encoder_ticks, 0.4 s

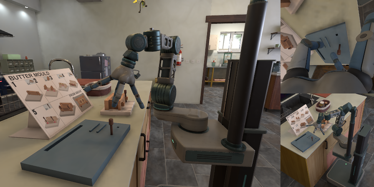R joints 17 -80 -22 121 35 62 -76, 444 141 140, 35 9 -93, -25 97 0, 35, tips 0 -27 157, 124 0 138, 0 27 157, -124 0 138. Torso joints 532. Base. Camera 283 723 323, 8 -97 -24, -100 -8 0
2244,1138,1797,3422,2452,2758,1181,35,0,-27,157,124,0,138,0,27,157,-124,0,138,532,0,0,2048

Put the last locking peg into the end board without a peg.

2173,1149,1873,3400,2398,2704,1242,35,0,-27,157,125,0,138,0,27,157,-124,0,138,532,0,0,2048
